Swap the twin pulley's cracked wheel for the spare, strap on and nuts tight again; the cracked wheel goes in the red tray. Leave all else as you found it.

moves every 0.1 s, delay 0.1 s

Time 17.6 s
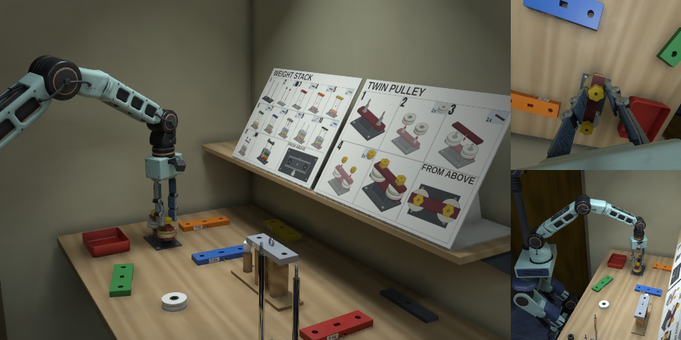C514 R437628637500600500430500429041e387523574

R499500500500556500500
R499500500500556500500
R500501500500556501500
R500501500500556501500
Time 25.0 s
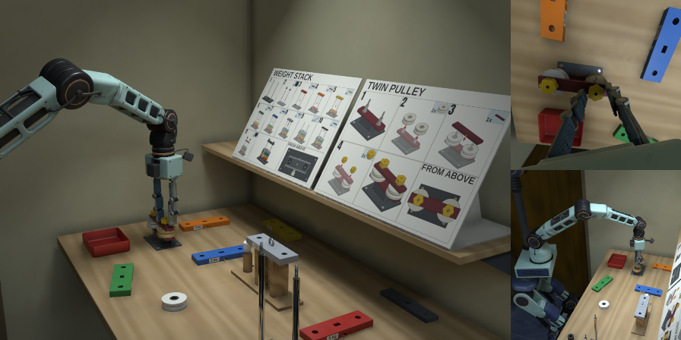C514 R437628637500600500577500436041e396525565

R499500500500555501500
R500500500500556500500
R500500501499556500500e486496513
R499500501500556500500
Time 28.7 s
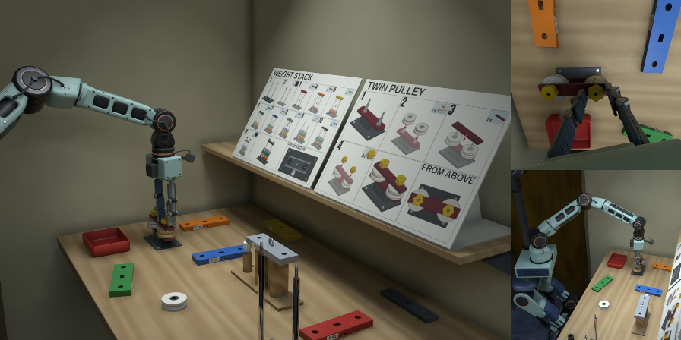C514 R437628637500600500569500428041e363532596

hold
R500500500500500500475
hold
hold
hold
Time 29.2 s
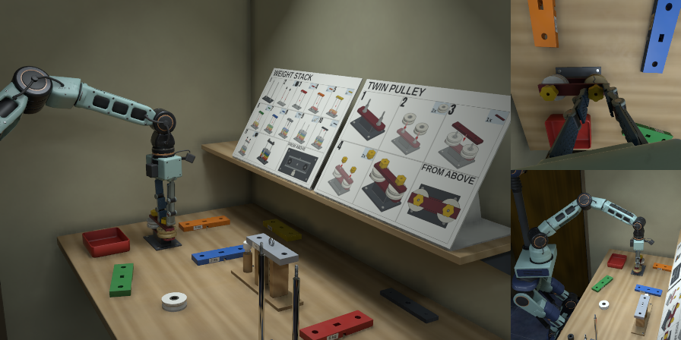C514 R437628637500600500569500428029e363532596

hold
hold
R500500500500491500500e500501501
R500500500500469500500
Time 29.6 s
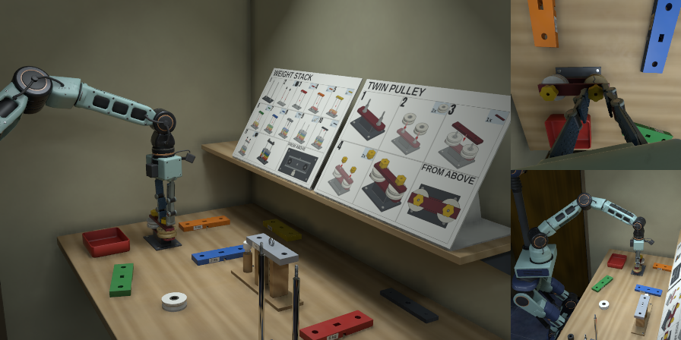C514 R437628637500600500570500429029e363532596

R500500500500451500500
R500500500500445500500
R500500500500443500500
R500500500500443500500
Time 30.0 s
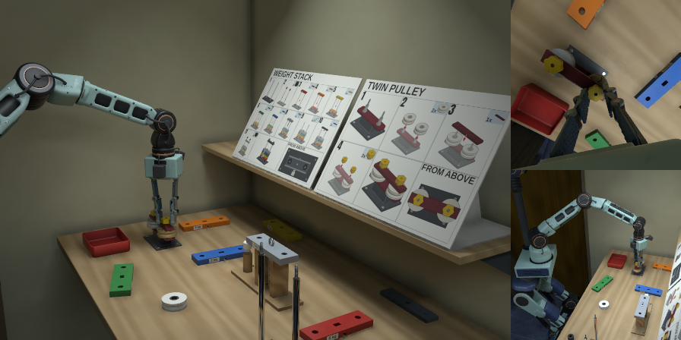C514 R437628637500600500600500505029e367529592

R500500500500444500500
R500500500500444500500
R500500500500444500500
R500500500500443500500e508495492
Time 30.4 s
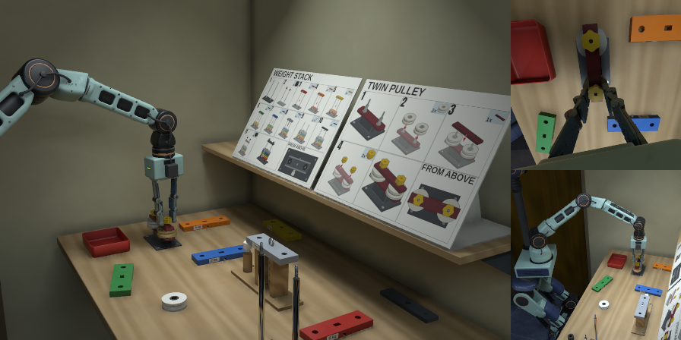C514 R437628637500600500562500579029e371526588

R500500500500444500500
R500500500500444500500
R500500500500443500500
R500500500500444500500
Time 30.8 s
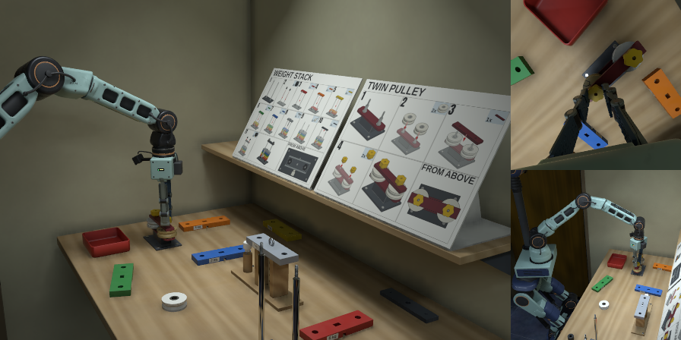C514 R437628637500600500480500598029e375524584

R500500500500444500500
R500500500500444500500
R500500499500444500500
R500500499500443500500
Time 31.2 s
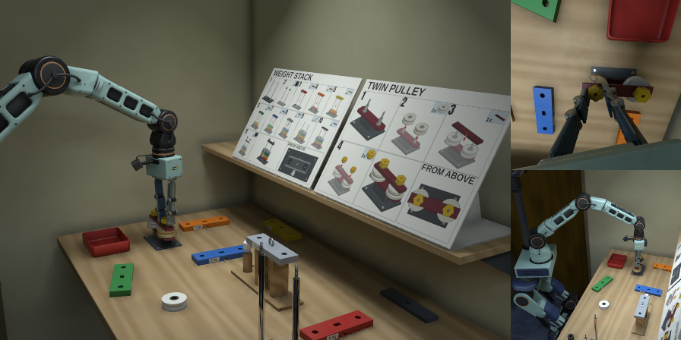C514 R437628637500600500413500550029e380523580

R500500499500443500500
R500500499500444500500e509500492
R500500499500444500500
R500500500500443500500
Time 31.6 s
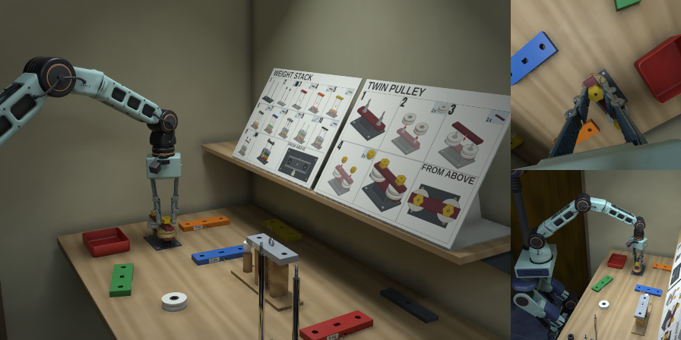C514 R437628637500600500403500477029e383522577

R500500500500443500500
R500499499500444500500
R500499499500444500500
R500498500500443500500
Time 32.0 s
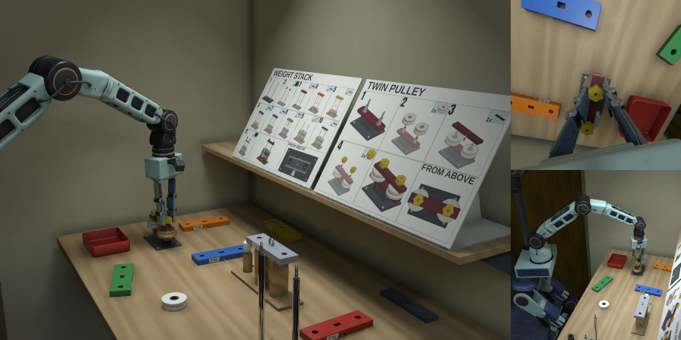C514 R437628637500600500464500407029e389523572

R500498500500444500500
R500498500500444500500
R500497500500444500500
R500497500500443500500
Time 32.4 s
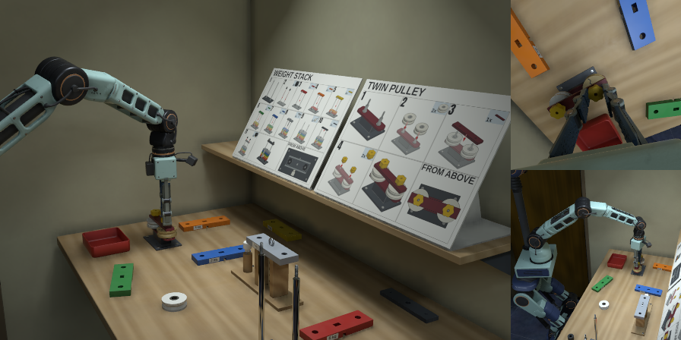C514 R437628637500600500537500407029e393524568

R500499500500452501500
R500500500500475501500
R500500500501493500500
hold
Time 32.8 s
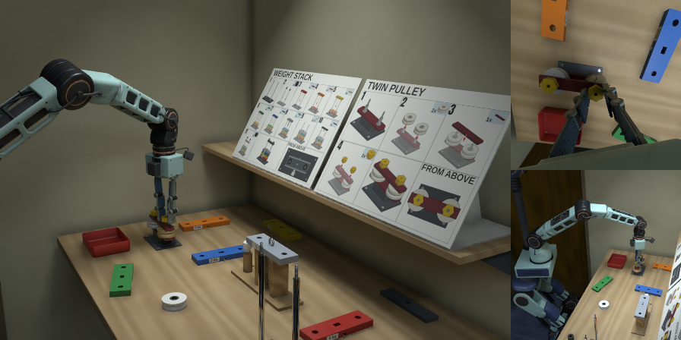C514 R437627637500600500580500440029e397526565

R500500500500500500500
hold
hold
R500491500
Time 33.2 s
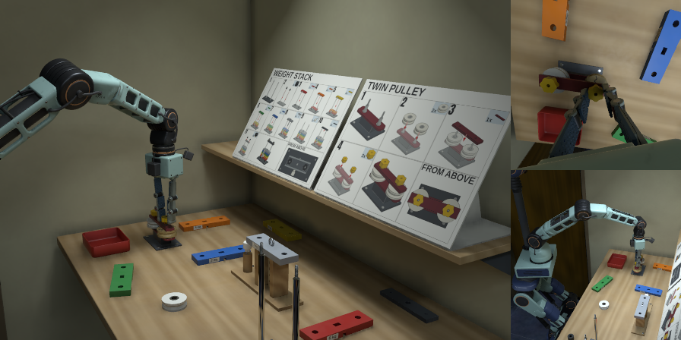C514 R437627637500600500580500441029e397526565

R500483500500504500500
R502482500500523500500
R504486501500543500500
R508493502499552500500
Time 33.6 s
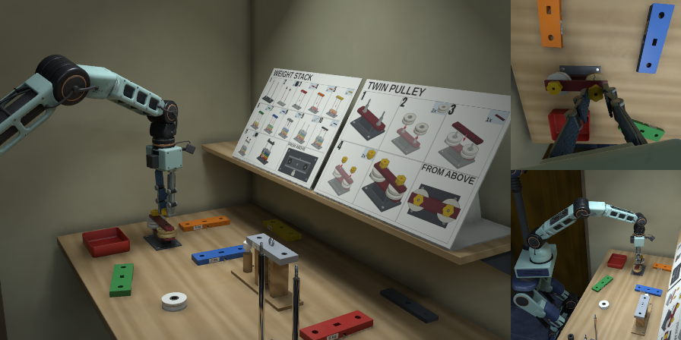C514 R438620637500600500556500417029e394523566

R512499502499553500500
R515505503500553500500
R518508503500554500500
R518510504500553500500
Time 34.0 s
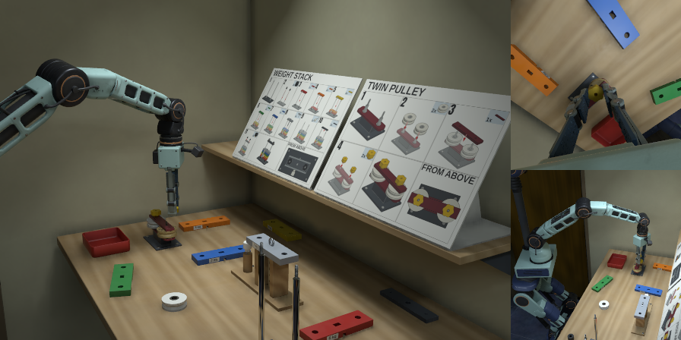C514 R443621638500600500488500401029e393525570

R518511504500553500500
R517512503500554499500
R515512503500554499500
R513513502500553499500
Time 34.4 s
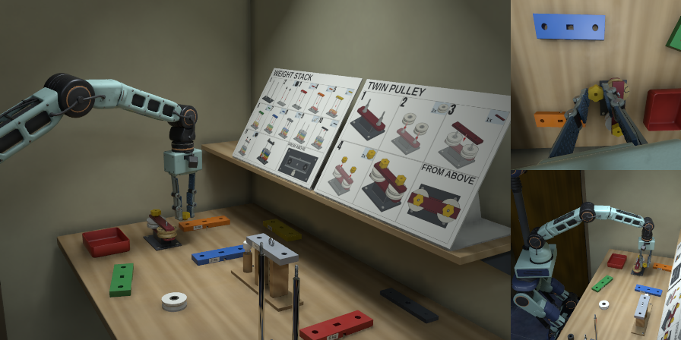C514 R452627639500600500414500449029e394535577

R511515502500554500500
R509516502500554500500
R507517501500553500500
R505518501500553500500
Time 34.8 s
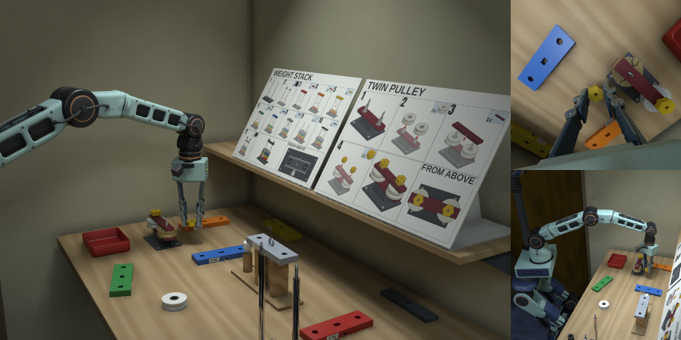C514 R455633640499600500402499519029e395540580

R503519501500553500500
R501521500500553500500
R501520500500549499500
R501517500500531499500
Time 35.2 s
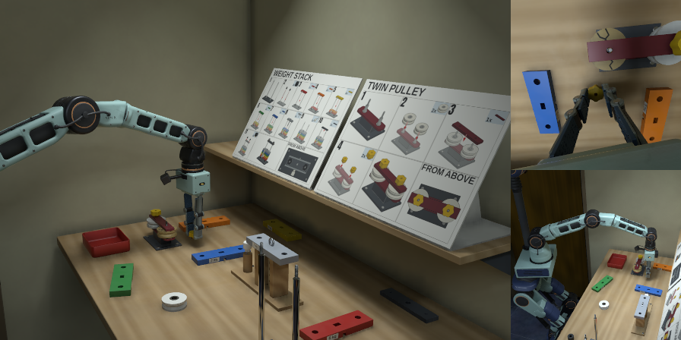C514 R457642640500600500452500588029e394547585

R499513500500511500500
R500507500
R500502500
R500501500500500500500
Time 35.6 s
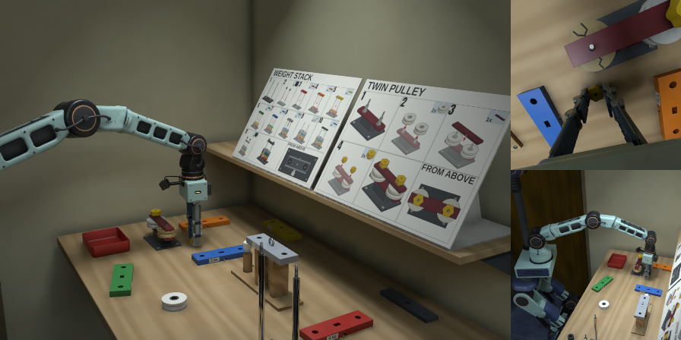C514 R457646640500600500461500592029e394549585

hold
R500501500500501500515
hold
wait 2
R500497500500503500500
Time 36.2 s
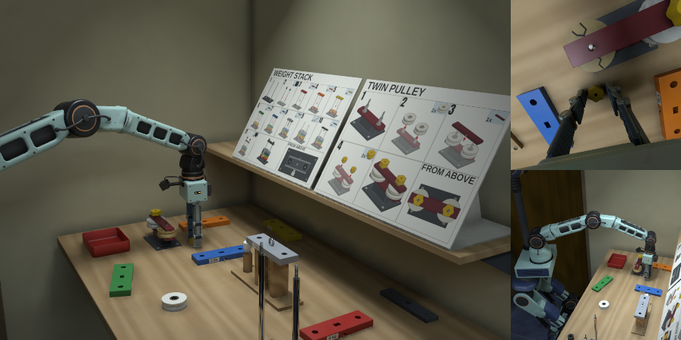C514 R457646640500600500462500592044e394549585

R499483500500520500500
R498469501500539500500
R495465503500548500500e486486506
R490470506500549501500
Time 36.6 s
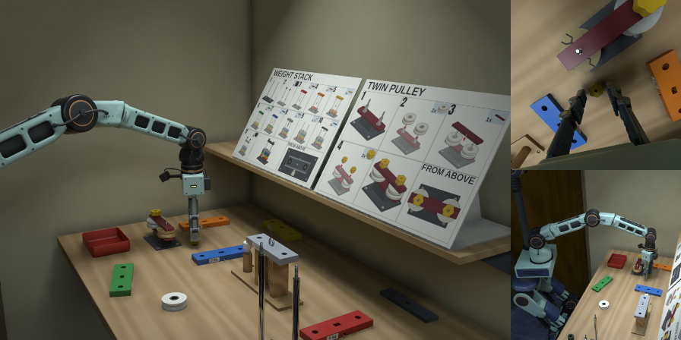C514 R456637641500600500501500600044e390543586

R486474508500549501500
R483477509499550500500
R478482512499550500500
R474485515500549500500
